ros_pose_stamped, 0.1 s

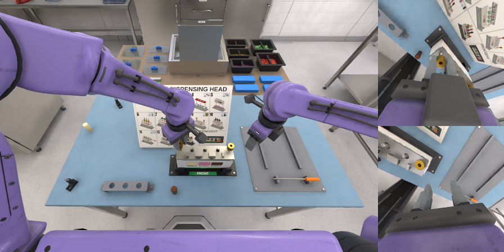R 393 -228 214, 0 0 -100, 64 -77 0, 46. L 403 33 186, 1 0 -100, 64 -77 0, 23. Base. Head 0 55. Camera 122 0 694, 57 0 -82, 0 -100 0
right_pose: {position: {x: 0.3931, y: -0.2276, z: 0.2137}, orientation: {x: -0.940, y: -0.340, z: 0.001, w: 0.001}}
right_gripper: {position: 0.0459}
left_pose: {position: {x: 0.4027, y: 0.0334, z: 0.1862}, orientation: {x: -0.940, y: -0.340, z: -0.003, w: 0.001}}
left_gripper: {position: 0.0234}
base: {forward: 0.0000, left: 0.0000, turn_left: 0.000}
head: {pan: 0.001, tilt: 0.958}

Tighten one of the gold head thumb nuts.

right_pose: {position: {x: 0.3952, y: -0.2117, z: 0.2165}, orientation: {x: -0.898, y: -0.440, z: 0.001, w: 0.001}}
left_pose: {position: {x: 0.4027, y: 0.0334, z: 0.1864}, orientation: {x: -0.940, y: -0.340, z: -0.003, w: 0.001}}
left_gripper: {position: 0.0000}
base: {forward: 0.0001, left: 0.0000, turn_left: 0.000}
head: {pan: 0.001, tilt: 0.955}
